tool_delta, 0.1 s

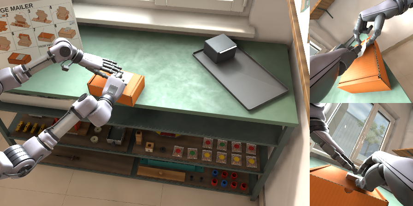R -185 970 955, 11 63 77, 36 -74 56, 16, tips 16 32 124, 22 63 125, 5 62 126, -11 40 66, -27 37 59. L -267 1013 1018, 18 98 -1, -98 18 3, 29, tips 56 -104 74, 30 -144 95, 5 -151 104, -20 -145 98, -44 -122 85. Base. Camera 1866, -1 76 65, 100 2 0

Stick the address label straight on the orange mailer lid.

R500500500500500500501t499500500i500500500m500499500r500501500l500500500 L506512499500502509501t501501500i500501502m500498498r500500500l500500501 B500500500
